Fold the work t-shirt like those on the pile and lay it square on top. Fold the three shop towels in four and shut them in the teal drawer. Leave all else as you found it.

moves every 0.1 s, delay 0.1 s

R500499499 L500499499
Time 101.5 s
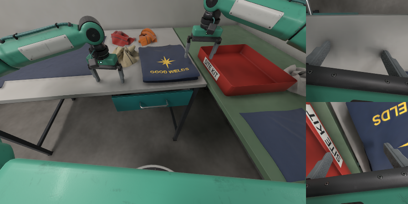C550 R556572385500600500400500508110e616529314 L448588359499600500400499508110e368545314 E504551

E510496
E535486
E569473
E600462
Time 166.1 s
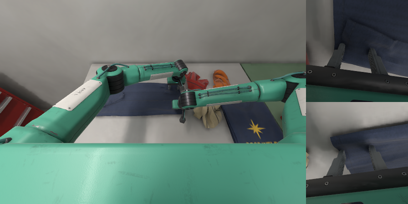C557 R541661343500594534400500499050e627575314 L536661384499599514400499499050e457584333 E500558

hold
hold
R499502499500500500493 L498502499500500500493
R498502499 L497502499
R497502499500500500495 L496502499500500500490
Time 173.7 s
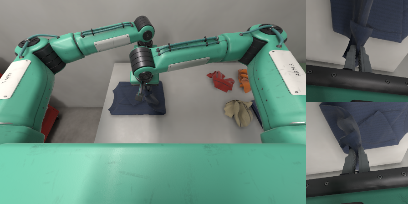C557 R493608343500594534400500499008e585551338 L491611383500599514400500499008e408559335 E500558

hold
hold
hold
hold
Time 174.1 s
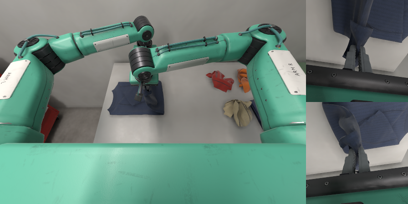C557 R492608343500594534400500499008e583551338 L490610383499599514400500499008e407559335 E500558

hold
hold
hold
R496502500 L496502500
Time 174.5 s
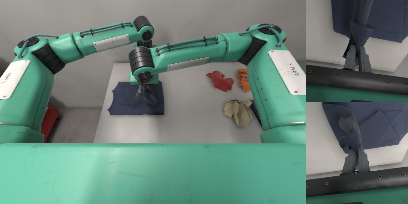C557 R492608343500594534400500499008e583551338 L490610383499599514400500499008e407559335 E500558

R491506500 L492506500
R485511501 L487510501
R481513502 L484513502
R480516502 L482516502
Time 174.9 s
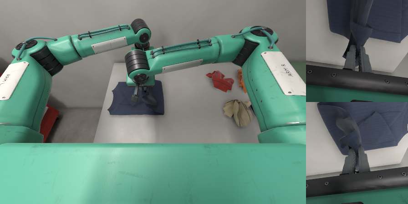C557 R487612343500594534400500499008e579553339 L486614384499599514400499499008e404561334 E500558

R480517502 L482517501
R481517501 L483517501
R481518501 L484517501
R482519501 L484517501
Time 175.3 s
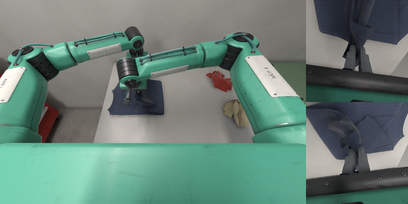C557 R479619344500594533400500499008e571558339 L478622385500599514400500499008e399565331 E500558

R483519501e483509500 L484518501
R483519499 L485518500
R483519499 L485518499
R484520498 L486519498e492506495
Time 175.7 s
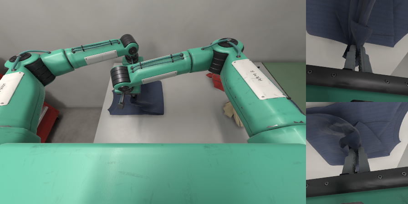C557 R471628345500594534400500499008e562562339 L471630386500599514400500499008e394568328 E500558

R485521498 L487520498
R486522499 L487519499
R486522498 L488520498
R488522498 L488521498
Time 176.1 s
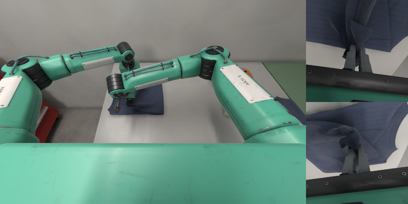C557 R464638345500594534400500499008e555568338 L465638385500599514400500499008e390571326 E500558

R489522499e487512496 L489521498
R490522499e488511496 L490520499
R491522499 L492519499
R494518499 L494516499
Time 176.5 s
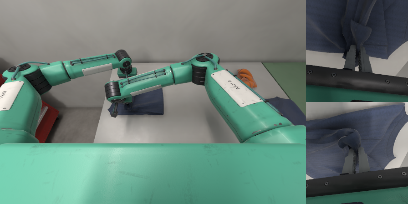C557 R459648345500594534400500499008e549574337 L460648385500599514400500499008e388576323 E500558

R496512499 L496512499
R499506499 L498505499
L500501499
hold
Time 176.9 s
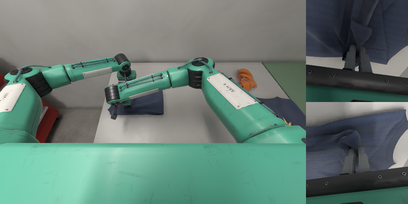C557 R457653345500594534400500499008e547578335 L459653385500599514400500499008e387578322 E500558

L501499499
hold
hold
L501498499
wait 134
R498502498 L499502499
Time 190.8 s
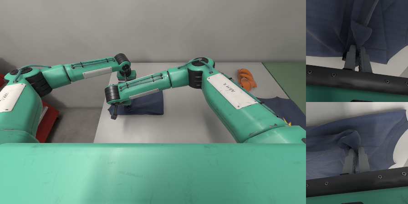C557 R457653345500594534400500499008e547578335 L459652385500599514400500499008e387578322 E500558

R496504497 L497504499
R496505498 L495505499
R497504499500500500514 L497504499500500500514
R501502499 L501502499
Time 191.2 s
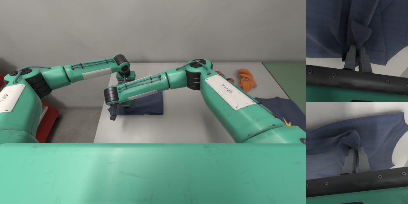C557 R456655344500594534400500499008e545579335 L457654385500599514400500499008e386579321 E500558

R504499499500500501536 L504500499500500500536
R507498499 L506499499
R507498499500500500527 L507498499501500500527
R507498500 L507498499
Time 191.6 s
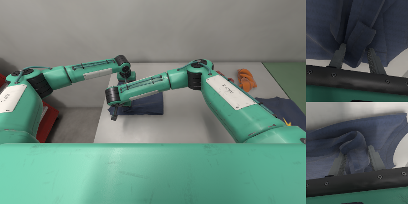C557 R457655344499594533400500499057e546579335 L458655385500599514400500499057e387579322 E500558

R507499500500500500521 L507498499500500500521
R507501499 L507500499
R506502499 L506501499500499501500
R504502499500500503500e506500501 L504502499500500503500e509498506
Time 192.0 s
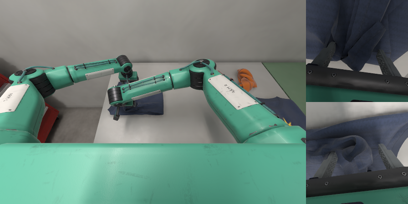C557 R460655344500594533400500499088e549579335 L461655385500599514400500499088e389580323 E500558

R501501499500500505500 L502501499500500505500
R501500499500500504500 L501500500500500504500
R501500499500500502500
hold
